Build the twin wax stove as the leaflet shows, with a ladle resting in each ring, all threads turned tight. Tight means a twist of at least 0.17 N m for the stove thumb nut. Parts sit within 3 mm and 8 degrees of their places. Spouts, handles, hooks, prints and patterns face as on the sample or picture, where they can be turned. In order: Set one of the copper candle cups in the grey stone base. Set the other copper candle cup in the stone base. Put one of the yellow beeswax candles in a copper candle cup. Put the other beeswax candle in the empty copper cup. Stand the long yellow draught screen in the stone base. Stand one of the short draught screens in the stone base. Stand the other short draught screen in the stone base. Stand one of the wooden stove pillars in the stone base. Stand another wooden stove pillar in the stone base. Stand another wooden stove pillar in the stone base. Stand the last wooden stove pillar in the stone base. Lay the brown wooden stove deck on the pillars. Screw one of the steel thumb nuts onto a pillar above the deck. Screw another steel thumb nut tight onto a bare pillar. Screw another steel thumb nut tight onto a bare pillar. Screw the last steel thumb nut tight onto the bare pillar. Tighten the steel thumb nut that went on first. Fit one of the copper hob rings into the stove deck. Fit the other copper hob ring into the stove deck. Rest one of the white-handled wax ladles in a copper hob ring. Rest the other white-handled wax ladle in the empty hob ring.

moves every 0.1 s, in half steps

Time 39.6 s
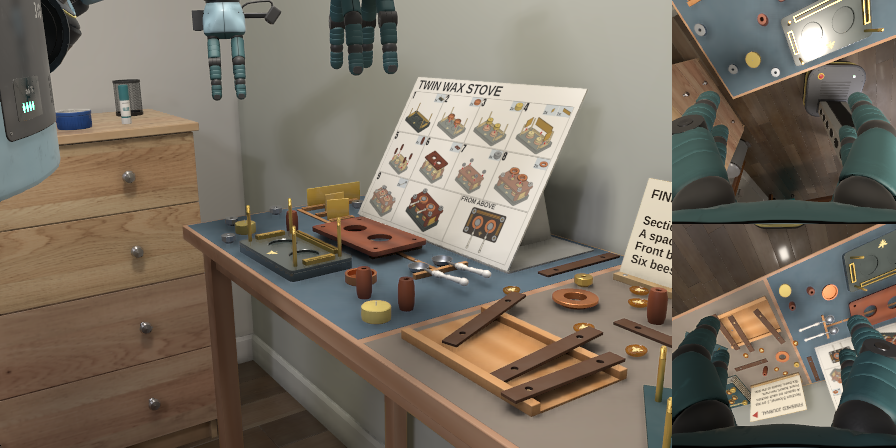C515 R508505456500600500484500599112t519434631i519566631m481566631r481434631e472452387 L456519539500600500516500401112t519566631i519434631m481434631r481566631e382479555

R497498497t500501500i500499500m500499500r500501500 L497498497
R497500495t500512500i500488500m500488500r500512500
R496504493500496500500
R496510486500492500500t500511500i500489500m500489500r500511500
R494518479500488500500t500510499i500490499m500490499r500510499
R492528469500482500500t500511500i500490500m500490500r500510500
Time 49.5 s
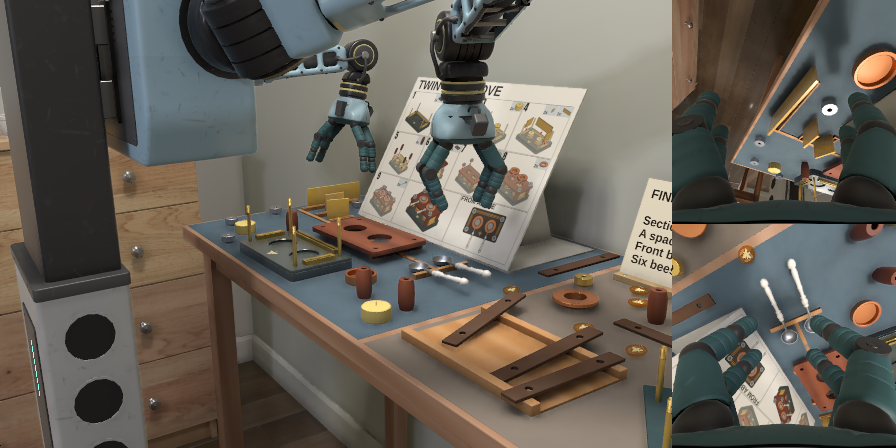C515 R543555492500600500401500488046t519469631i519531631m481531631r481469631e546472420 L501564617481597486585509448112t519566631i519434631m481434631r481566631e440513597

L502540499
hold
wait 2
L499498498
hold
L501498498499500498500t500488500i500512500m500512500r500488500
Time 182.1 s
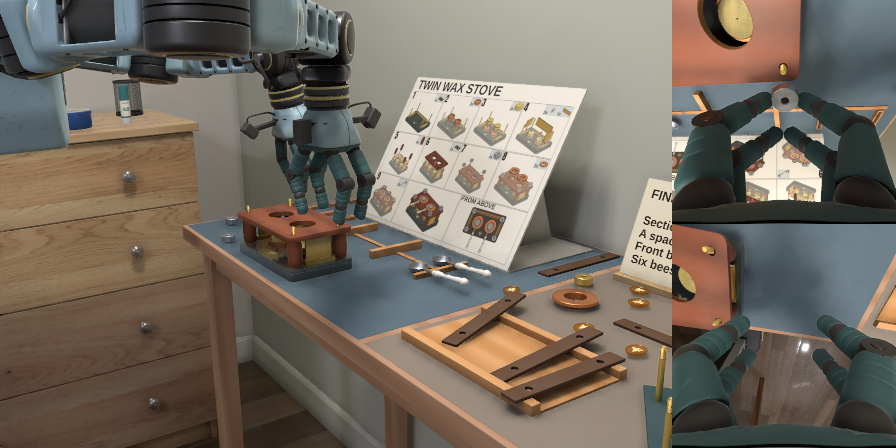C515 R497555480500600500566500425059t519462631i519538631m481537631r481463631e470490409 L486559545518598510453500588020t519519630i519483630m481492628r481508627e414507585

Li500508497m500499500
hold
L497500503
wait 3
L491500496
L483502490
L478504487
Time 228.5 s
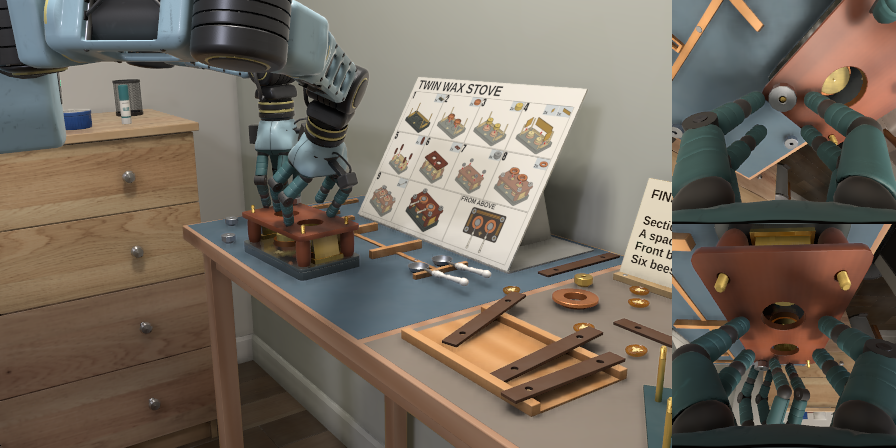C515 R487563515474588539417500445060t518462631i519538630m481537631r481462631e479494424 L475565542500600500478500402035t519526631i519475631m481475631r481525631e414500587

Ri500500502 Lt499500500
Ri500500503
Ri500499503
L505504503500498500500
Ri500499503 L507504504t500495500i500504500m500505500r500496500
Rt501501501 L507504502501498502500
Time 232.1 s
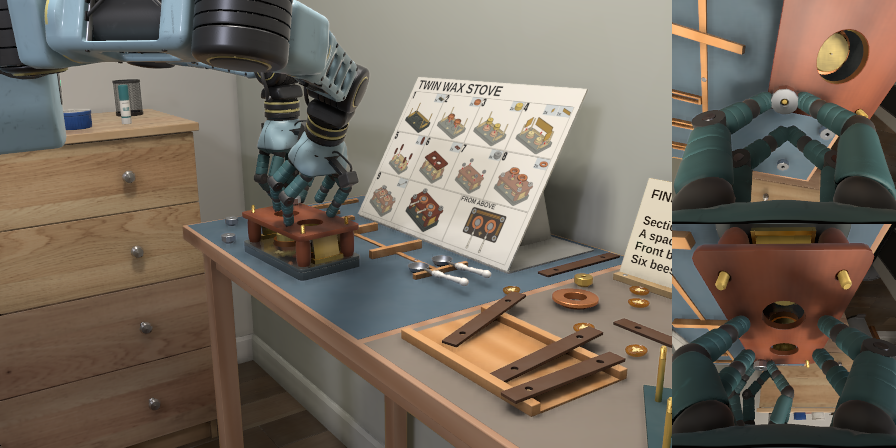C515 R487563515474588539417500444060t519462631i519538631m481537631r481462631e480494424 L477565545500600500431500427017t519517629i519484630m481499628r481508629e414500587

hold
Lt500485494i500523489m500520487r500479488
Rt500502501 Lt499500500i500499500m500499500r500499500
Lt500502500i500498500m500498500r500502500
Ri500498502 Lt500504500i500496500m500496500r500504500
Lt500506500i500494500m500488500r500510500
Lt499507501i500493501m500483502r500511501
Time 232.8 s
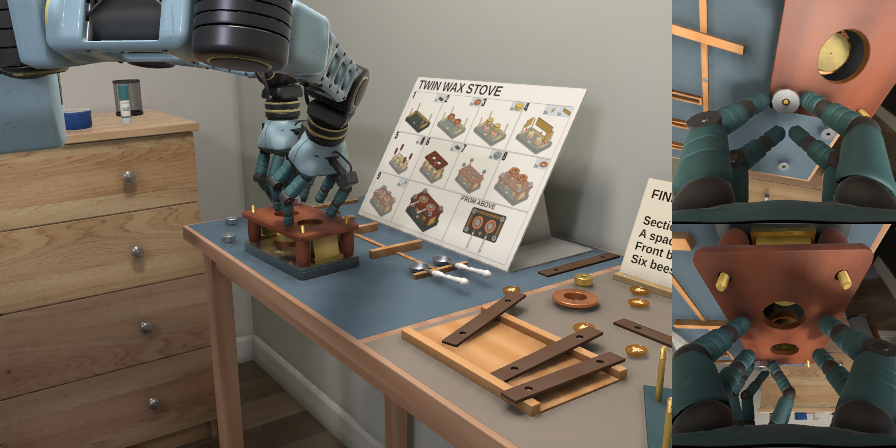C515 R487563515474589539417500444060t518462631i519538631m481537631r481462631e480493424 L477565545500600500431500428028t519522630i519479630m481491629r481515630e414500587

Lt499508501i500497501m500484502r500510501
Lt499507501m500489501
L502494499t499506501m500494501r500504501
L502478499t500505501
Rt501501501 L500462508500490500500i500498500m500496501r500504501
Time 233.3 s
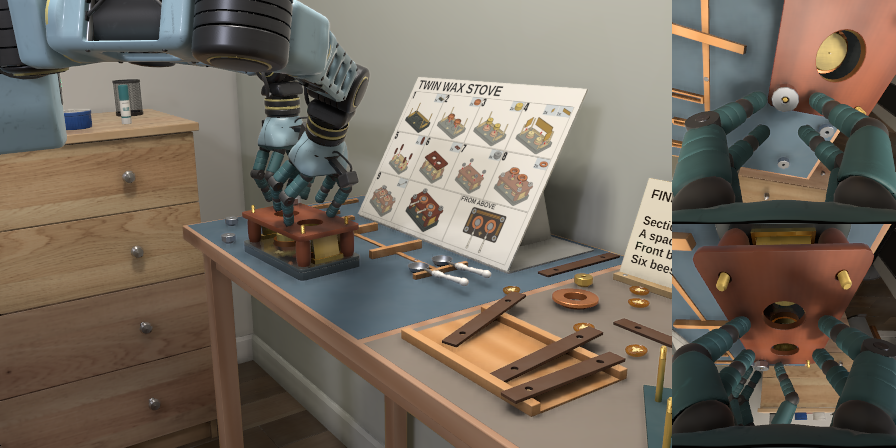C515 R487563515474589539417500444060t518462631i519539631m481537631r481462631e480493424 L477563545500600500431500428038t518531631i519477631m481478631r481523631e414500587

L496452524500470500500t500496500r500503500
Ri500497502 L492462539500448500500t500494500m500497500
L487488553500430500500
Ri500497502 L485512560500422500500
Ri500497502 L484528564500418500500
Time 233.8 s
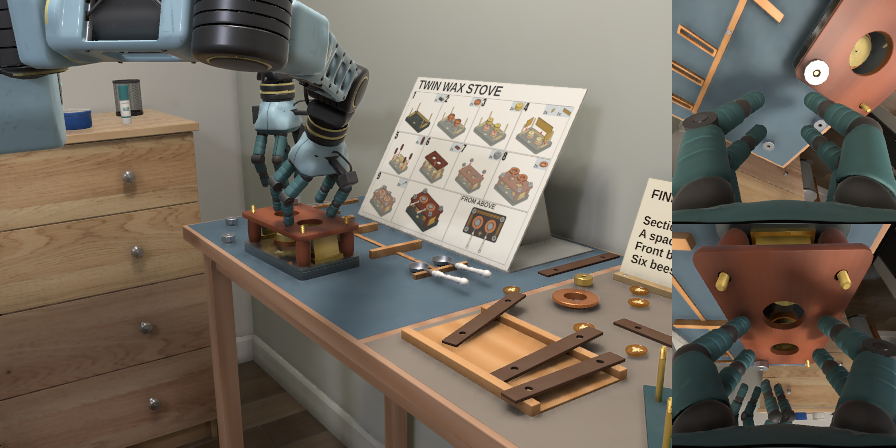C515 R487563515474589539417500444060t518462631i519538631m481537631r481462631e480493424 L475558552500600500460500408035t518526631i519475631m481475631r481525631e411497593

Ri500497502 L486532564500416500500
Ri500497503 L486532564500414500500
L485532562500414500500
Rt502502501 L483530562500416500500
L483532562500416500500
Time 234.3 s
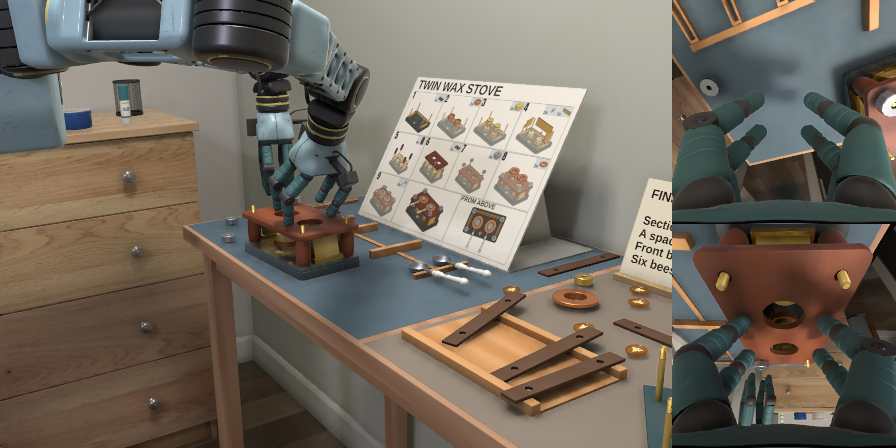C515 R487563515474589538417500444060t518462631i519538632m481537631r481462631e480493424 L471565565500600500521500402035t518525631i519475631m481474631r481526631e404500600

L484532564501416502500
L486532564500414500500
L486530564500414500500
L485530562500416500500
Ri500497501 L483530560501416502500
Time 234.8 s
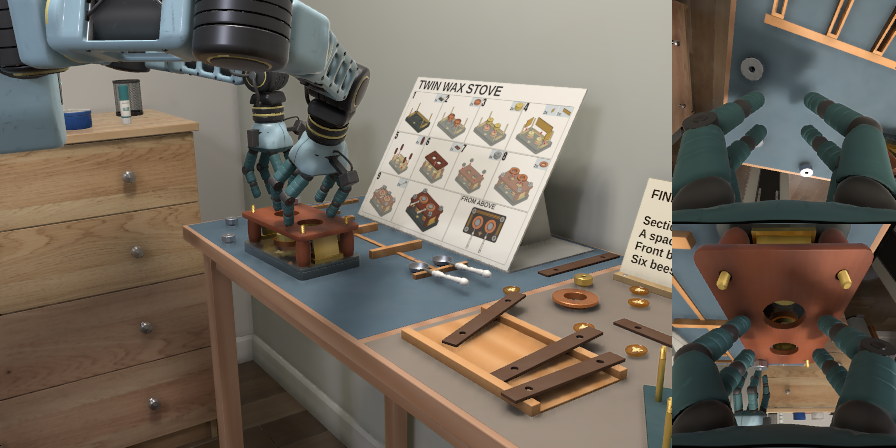C515 R487563515474589538418500443060t519462631i519538632m481537631r481462631e480493424 L467571580500600500577500437035t518525631i519475631m481474631r481526631e398503606

Rt501501500 L486528555501426502500
L489522544500440500500
L495516528500462500500
hold
L502504506
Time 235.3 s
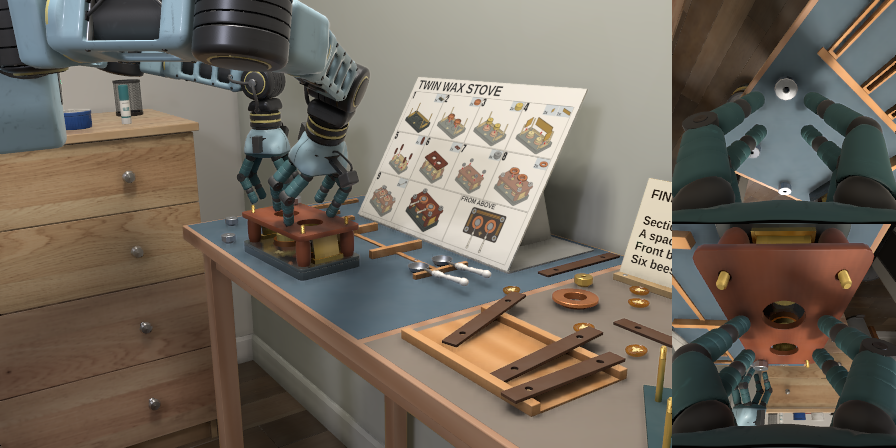C515 R487563515474589538418500443060t519462631i519538631m481537631r481462631e480493424 L465575587500600500594500466035t518525631i519475631m481474631r481526631e394504608

hold
Rt500501501i500496501
L502502499500500500500
hold
hold
L504518499
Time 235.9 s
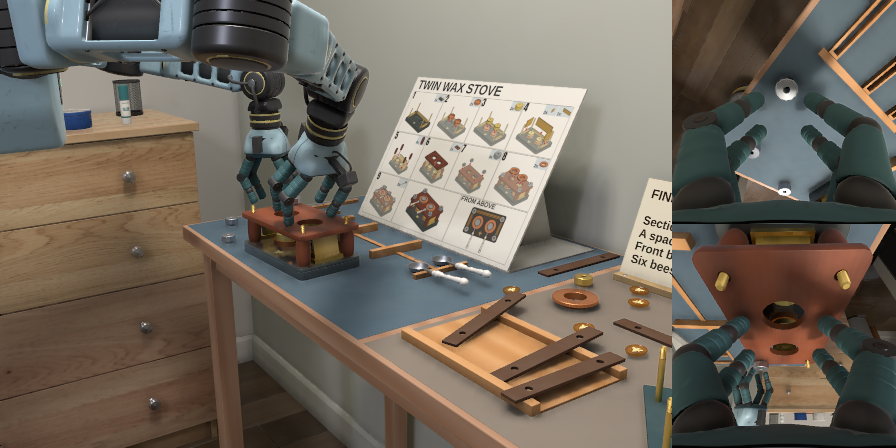C515 R487563515474589538417500444060t518462631i519538631m481537631r481462631e480493424 L465575587500600500594500466035t518525631i519475631m481474631r481526631e394504608

L506534498
L506544498
L504542499
Rt501502501 L502530501
hold
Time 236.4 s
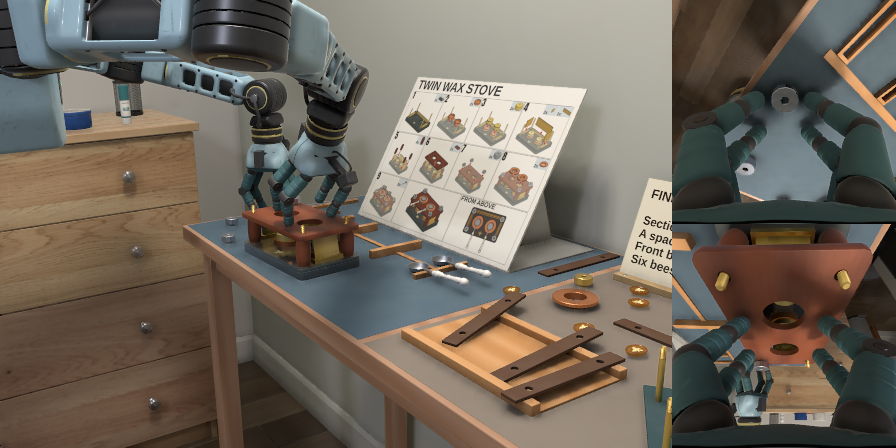C515 R487563515474589538417500444060t518462631i519538631m481537631r481462631e480493424 L465582586500600500594500466035t518525631i519475631m481474631r481526631e395508607

Ri500496502
Lt500494500i500506500m500506500r500494500
Lt500496499i500504499m500504499r500496499
Lt500491497i500513496m500514496r500487496
Lt500485495i500522492m500523492r500478492
Lt500485495i500523491m500524491r500477491
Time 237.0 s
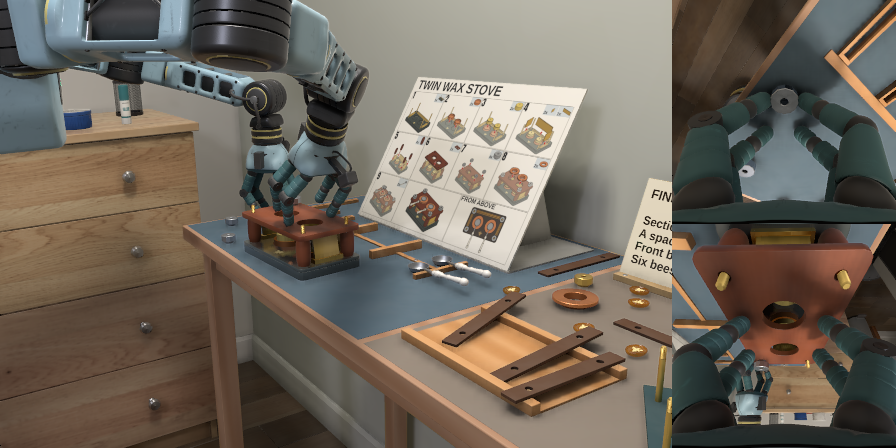C515 R487563515474589538417500444060t518462631i519538631m481537631r481462631e480493424 L465582587500600500594500466020t518519629i519482629m481485628r481515628e395508607

Ri500496502 Lt500488496i500517494m500514495r500486495
Lt500494499i500510498m500499502r500502502
Lt500496499i500507498m500495502r500505502
Li500508498m500496502r500504502
Lt500495499
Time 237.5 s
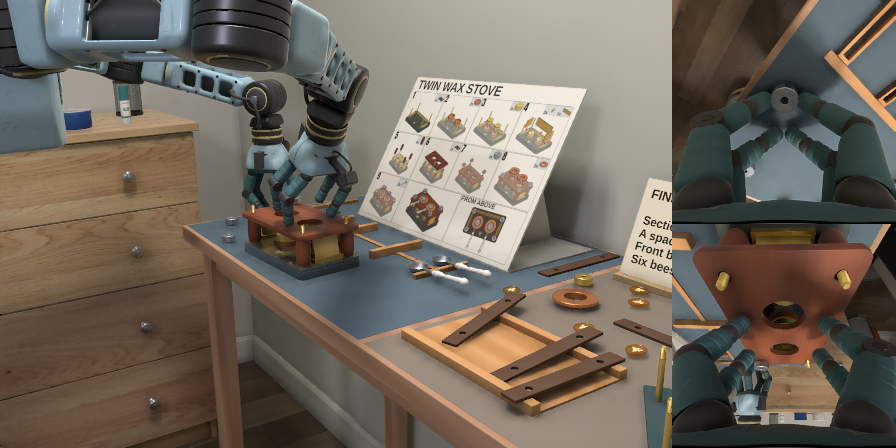C515 R487563515474589538417500444060t518462631i519538631m481537631r481462631e480493424 L465582587500600500594500466020t518519630i519482630m481490628r481510627e395508607

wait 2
Lt500493498i500510497m500502500r500499500
L506504500
L506506500
L506506500
L504506501t500491498i500513496m500503499r500497499
Lt500490497i500515495m500505498r500494498
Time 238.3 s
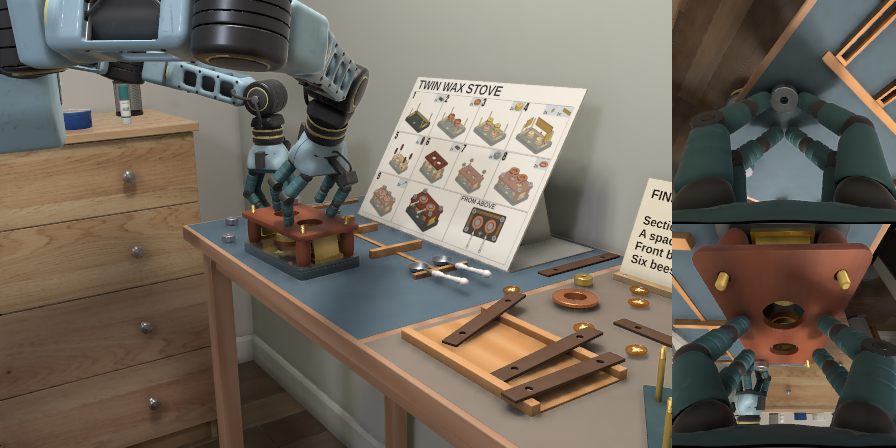C515 R487563515474589538417500444060t518462631i519538631m481537631r481462631e480493424 L466582587500600500594500467020t518518630i519482630m481492628r481509627e395508606

Ri500496502 Lt500488496i500518493m500507496r500492497
Rt501502500 Lt500487495i500520492m500508496r500492496
Lt500486494i500522490m500509495r500491495
L502504501t500485495i500523490m500510495r500490495
L502490501
L504472499500496500500
